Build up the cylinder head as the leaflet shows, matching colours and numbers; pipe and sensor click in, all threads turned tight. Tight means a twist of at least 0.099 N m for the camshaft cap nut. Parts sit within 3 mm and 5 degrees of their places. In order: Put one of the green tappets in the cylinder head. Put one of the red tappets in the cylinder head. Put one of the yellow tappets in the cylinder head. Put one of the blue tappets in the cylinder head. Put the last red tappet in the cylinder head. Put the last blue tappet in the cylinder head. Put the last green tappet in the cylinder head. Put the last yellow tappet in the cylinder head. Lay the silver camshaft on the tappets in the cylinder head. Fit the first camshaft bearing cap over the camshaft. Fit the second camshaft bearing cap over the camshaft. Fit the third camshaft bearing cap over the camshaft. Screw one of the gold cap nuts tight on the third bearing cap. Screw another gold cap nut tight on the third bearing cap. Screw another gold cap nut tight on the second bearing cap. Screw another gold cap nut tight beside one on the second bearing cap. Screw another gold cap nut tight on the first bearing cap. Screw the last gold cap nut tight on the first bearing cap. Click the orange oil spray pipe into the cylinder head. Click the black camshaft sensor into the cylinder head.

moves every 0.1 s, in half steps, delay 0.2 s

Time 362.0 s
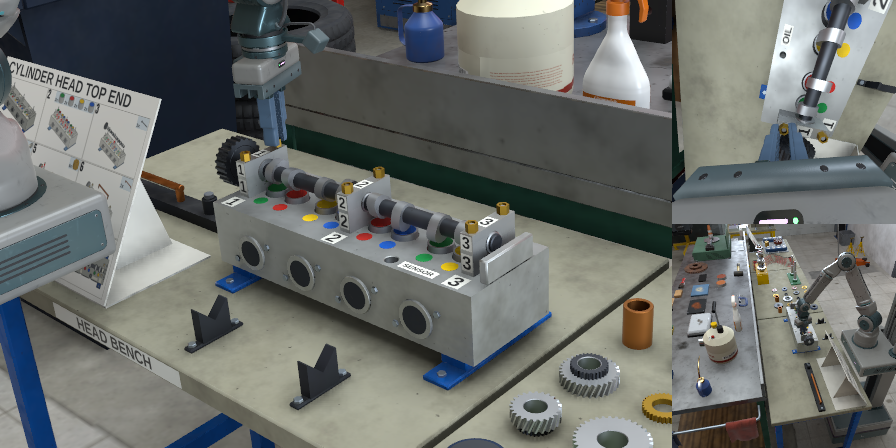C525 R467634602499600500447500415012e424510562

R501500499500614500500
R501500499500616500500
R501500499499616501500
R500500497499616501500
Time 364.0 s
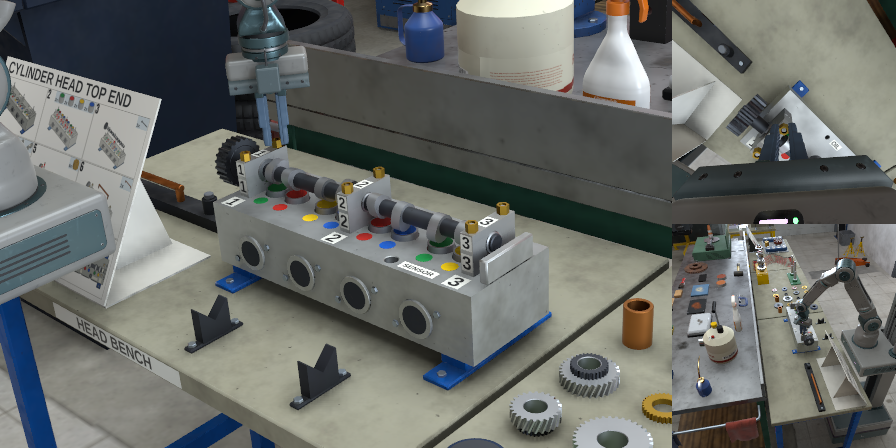C525 R468634602500600500600500496012e412507594

R500500500500614500500e491510531
R501500499500610500500
R503500500500588500500
R503500500500558500500
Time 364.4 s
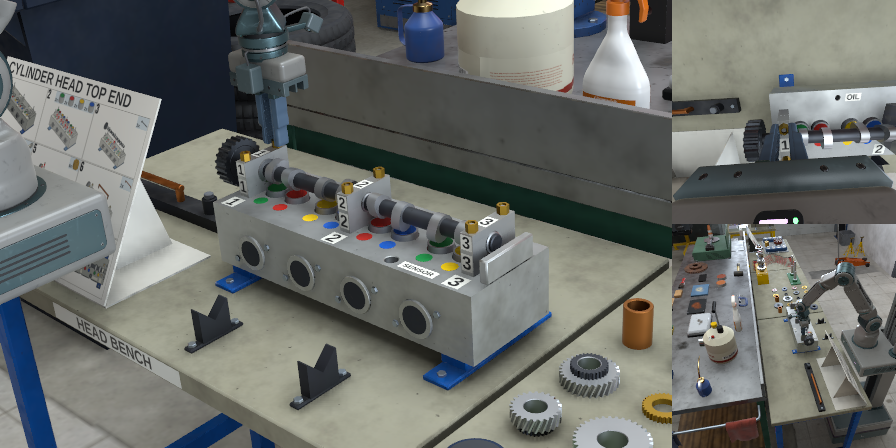C525 R468634602500600500564500424012e409509601

R503500500500528500500
R501500499500510500500
hold
hold
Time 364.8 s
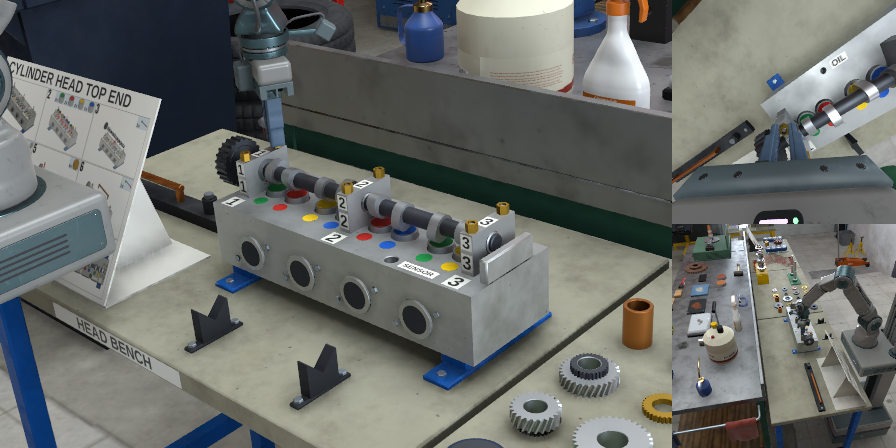C525 R468634602500600500524500403012e408511605

R501500499500500500514
hold
hold
hold
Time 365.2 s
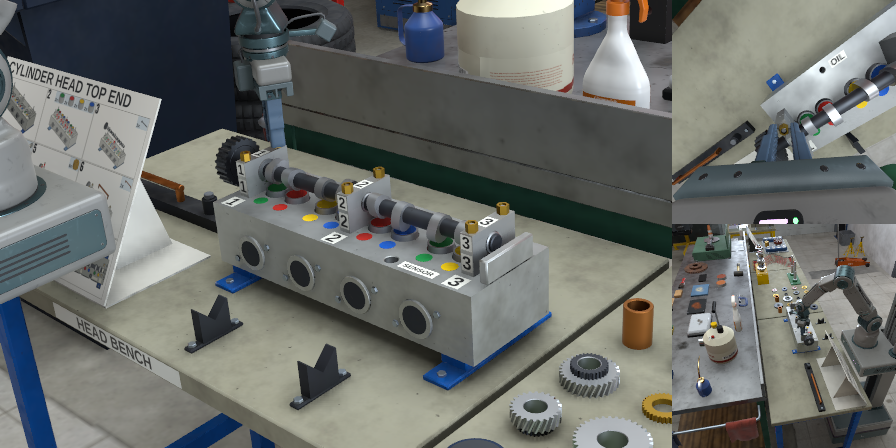C525 R468634602500600500523500403026e408511605

hold
hold
R493478507500496500504
R481460518500492500500
R458464540499480499500
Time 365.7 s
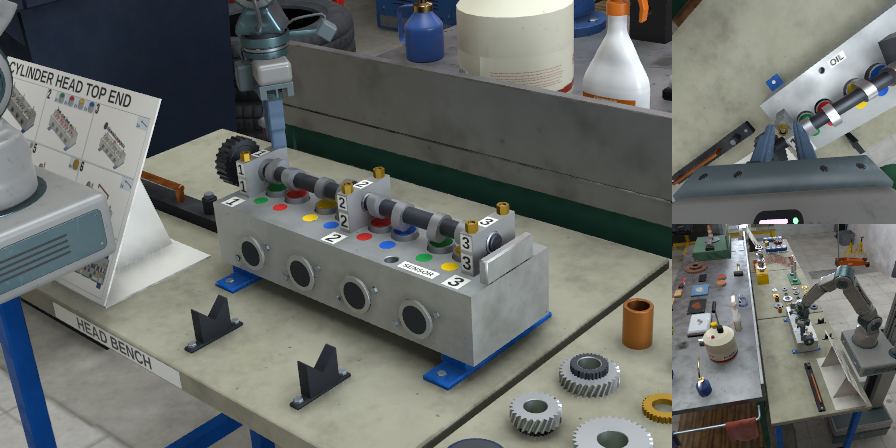C525 R468634602500600500523500403026e408511605

R435484559499470499500
R423500573500464500500
R422508574500462500500
R423516573500462500500
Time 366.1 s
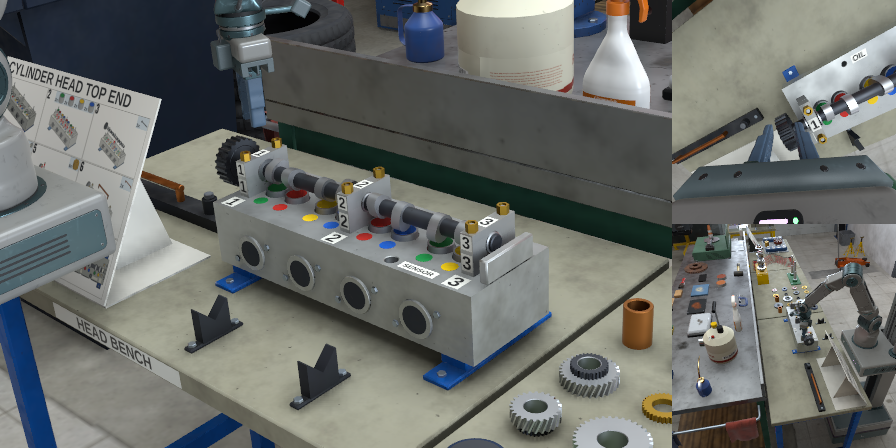C525 R458628612500600500539500408030e399506603

R423520573499462501500
R423522573500462503500
R425524572501462501500
R425526572501464501500
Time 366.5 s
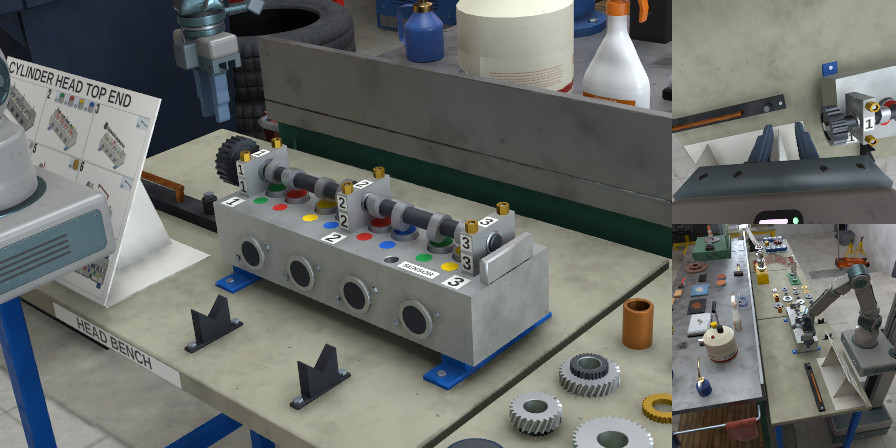C525 R444631626500600499560499420030e390505606

R423528570500464500500
R425530572500464500500
R425532572500464500500e482518533
R426536570501464501500e485522536
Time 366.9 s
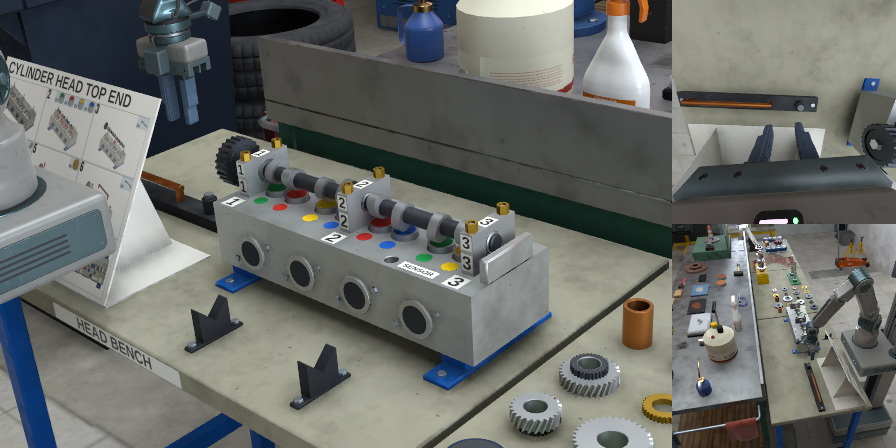C525 R427637643500600499581499442030e385507611

R427540569501464501500
R429544567501466501500
R433548563500468500500
R449548548500476500500
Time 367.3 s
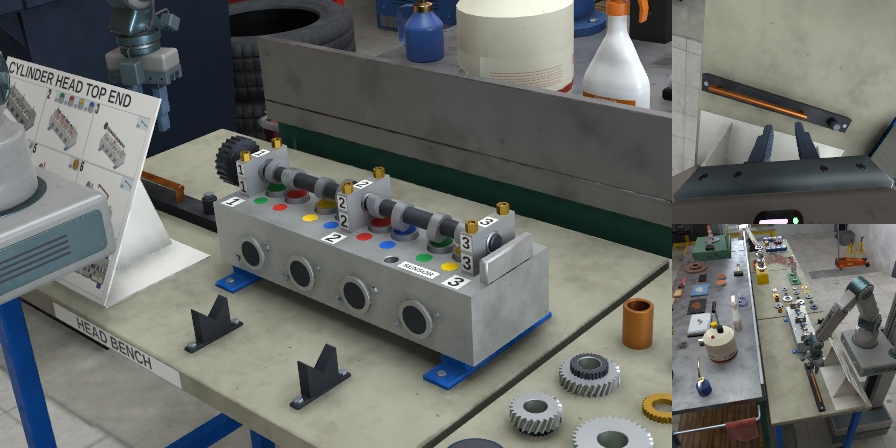C525 R414644656500600499592500462030e381512620

R467544532503484500500
R484528515
hold
R500500500500500500500
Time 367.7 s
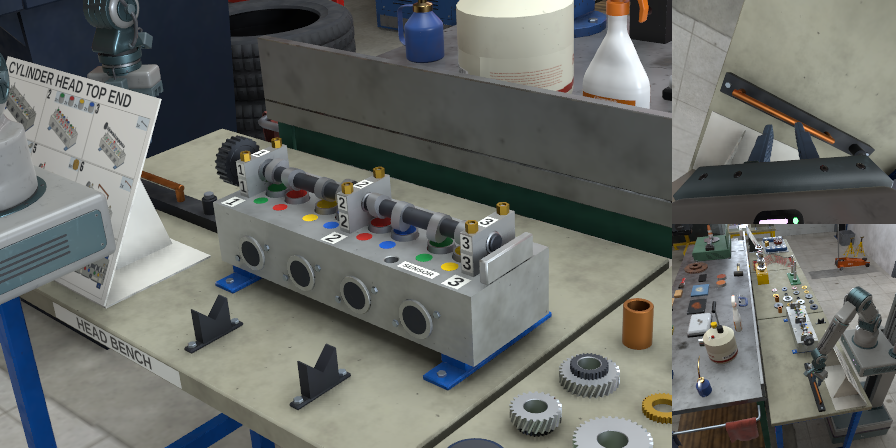C525 R402655668500600499598500480030e377519630

hold
hold
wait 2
R500490500500478500500
R497482503500454500500
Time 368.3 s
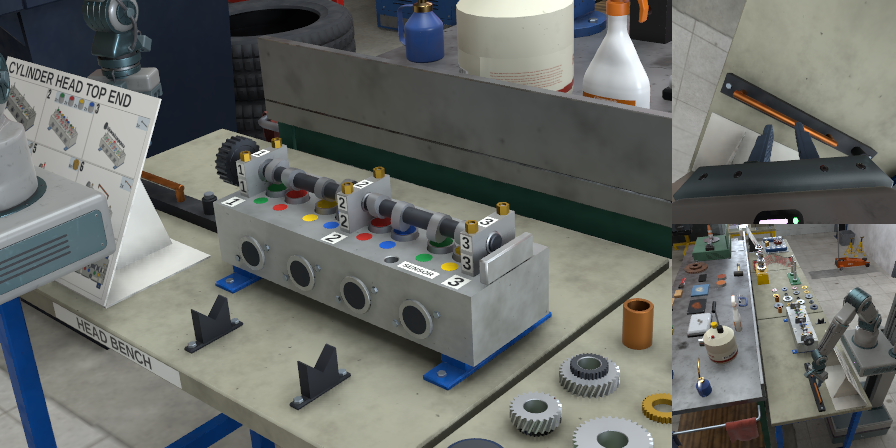C525 R402655668500600499598500480030e377520631

R494486503500436500500
R493500504500426500500
R494514506500422500500
R494526506500422500500
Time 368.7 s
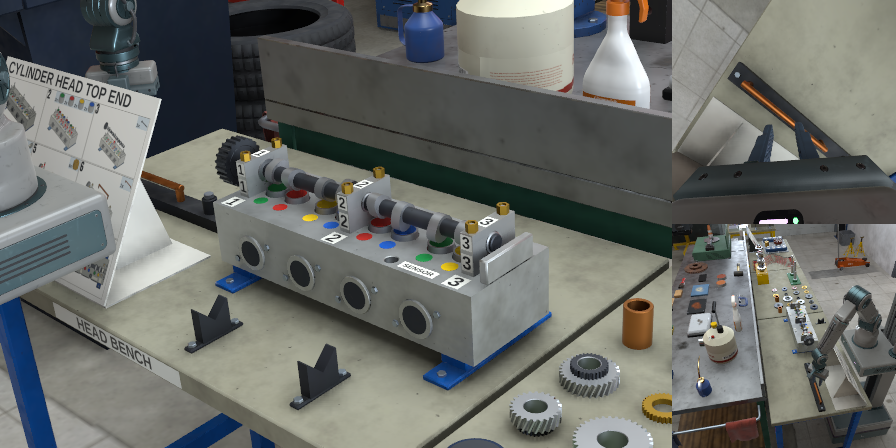C525 R402653668500600499600500508030e379519629

R493544504500430500500
R496558504501442501500
R497562503501466501500
R500554500500488500500
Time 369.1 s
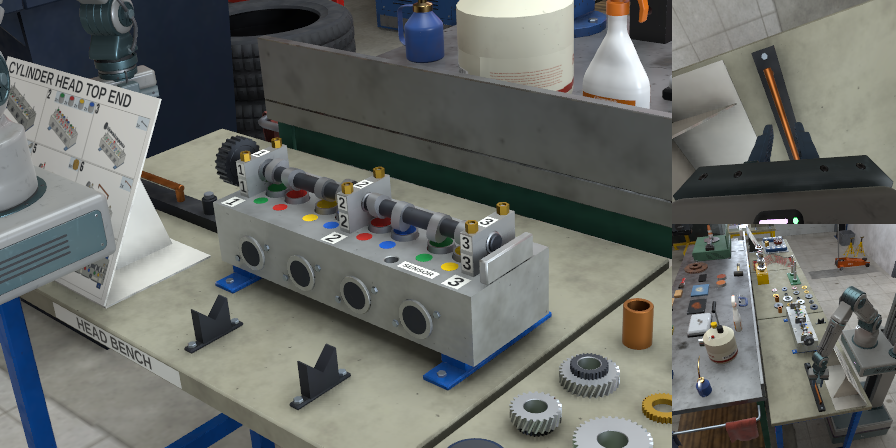C525 R401656669501600499584500554030e384522631

R499532499500498500500
hold
hold
hold
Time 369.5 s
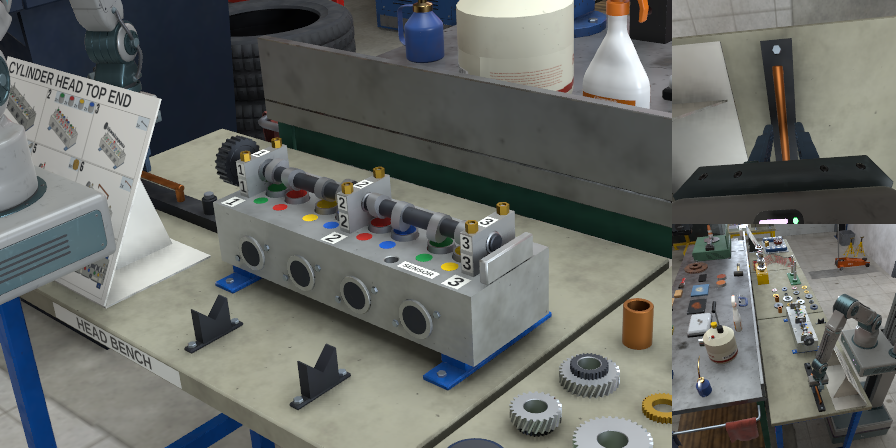C525 R400669669500600499571500571030e388529637

hold
R500500500500500500470
hold
hold
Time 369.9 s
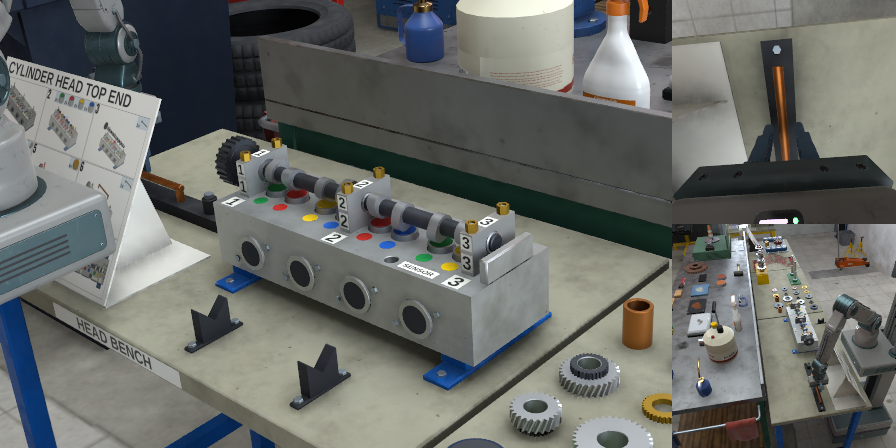C525 R400669669500600500571500571030e388529637

hold
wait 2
R500470500e501478480
R501436499e497454459
R509408492e493438440
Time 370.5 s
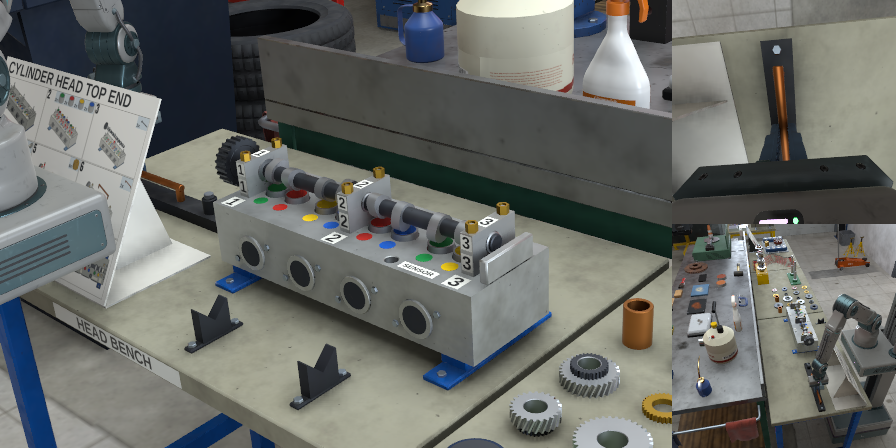C525 R400669669500600500571500571011e388529637

R519398482e493434429
R532400473e501436422
R543406462e506442420
R556418452e511452421
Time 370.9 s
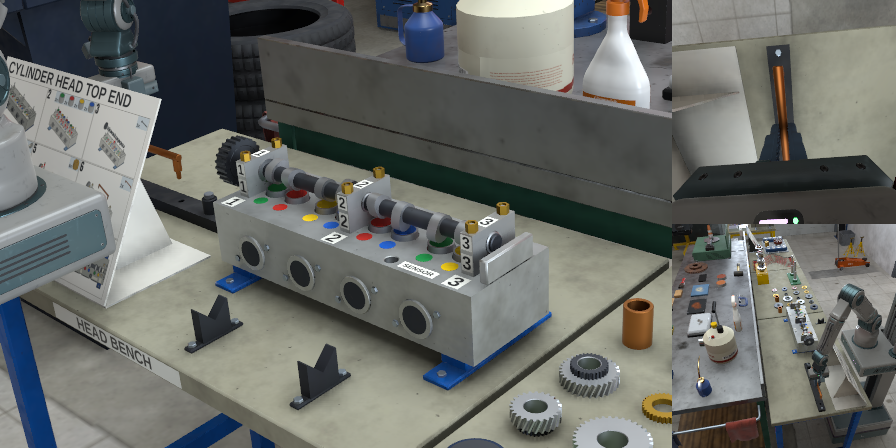C525 R402652668500600500571500571011e387517626

R565428447e512460425
R571438441e515466431
R574444438
R575452434499500499500
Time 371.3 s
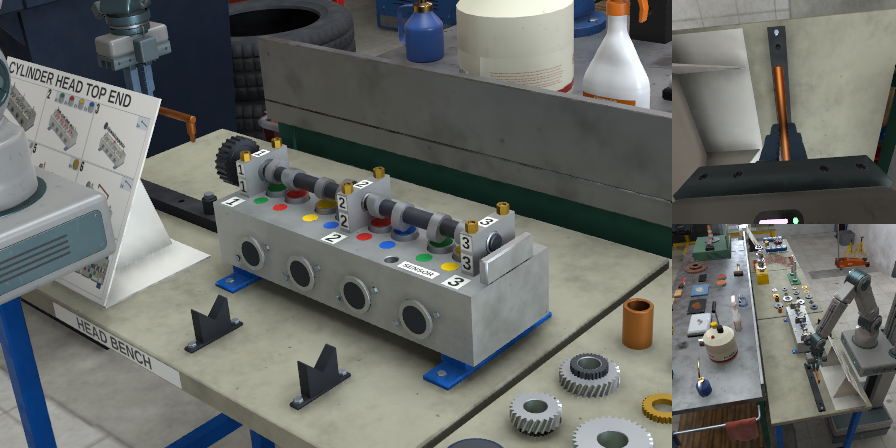C525 R412634658500600500571500571011e388507609

R580458433
R581464431
R581470431
R582474430
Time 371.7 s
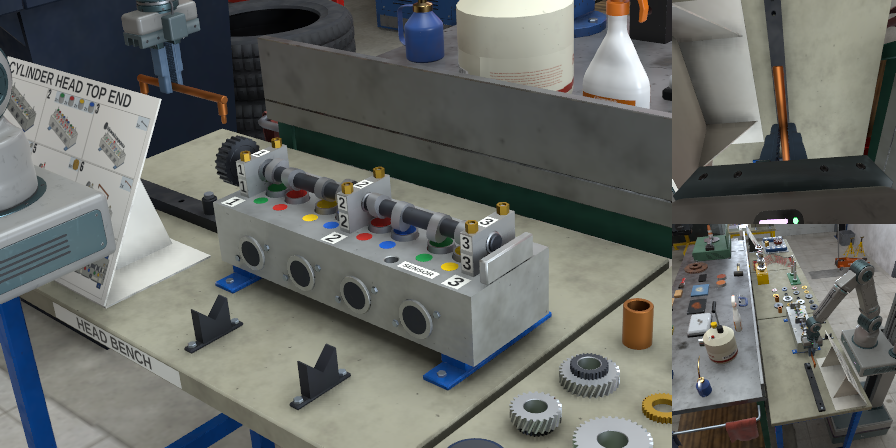C525 R425625646500600500571500571011e391501596

R582478430
R584482429
R584486429
R584490429
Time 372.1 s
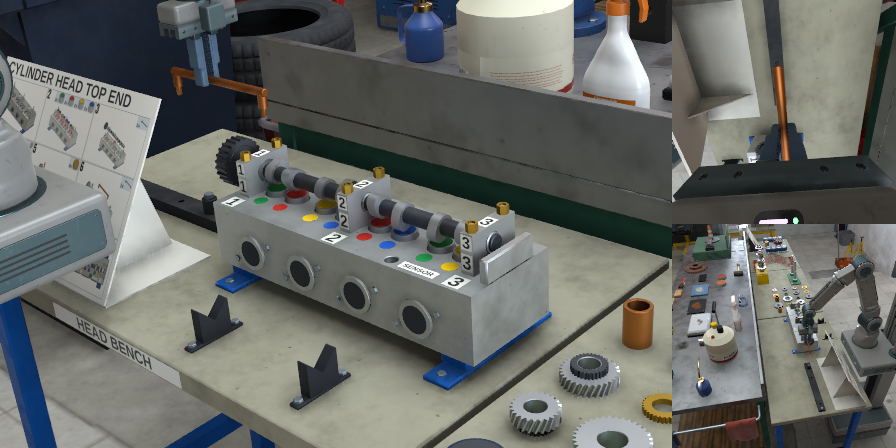C525 R444618629500600500571500571011e394500589

R585494427
R585498427
R584500429
R584506429
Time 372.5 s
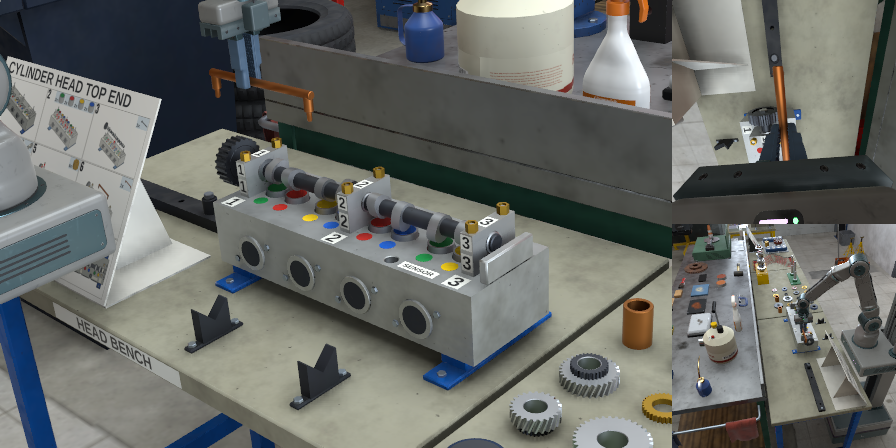C525 R461616614500600500571500571011e400501586

R584510429
R584516429500502500500
R584522429
R581532431
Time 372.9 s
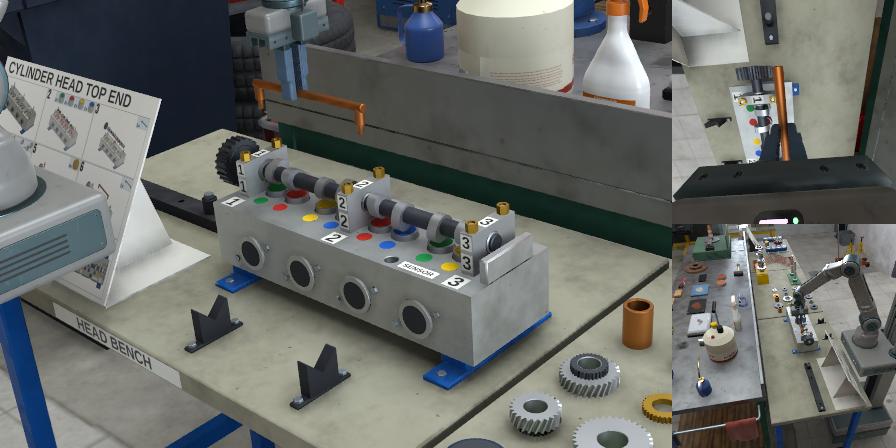C525 R476617600500600500571500571011e410504585

R578542434
R569558442
R558570451
R536570468
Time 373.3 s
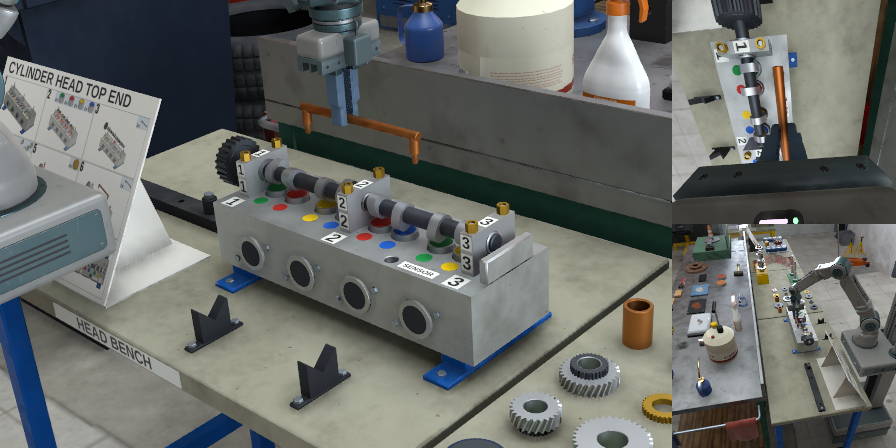C525 R495624583499600500571501570011e425512583

R517560486
R504534499
R500512500
hold
